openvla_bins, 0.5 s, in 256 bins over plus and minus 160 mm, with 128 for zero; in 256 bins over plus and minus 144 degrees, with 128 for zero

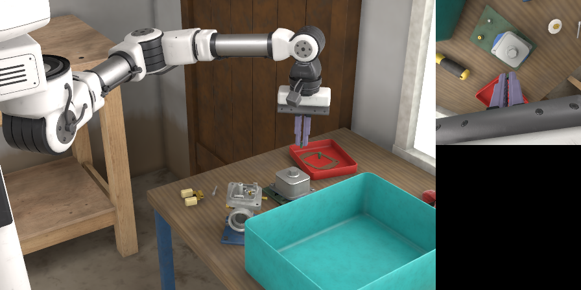R 189 -13 1348, 2 89 46, -99 -6 16, 4. Base. Camera 758, -3 -88 -47

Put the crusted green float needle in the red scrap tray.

181 132 208 128 128 128 12 128 128 128
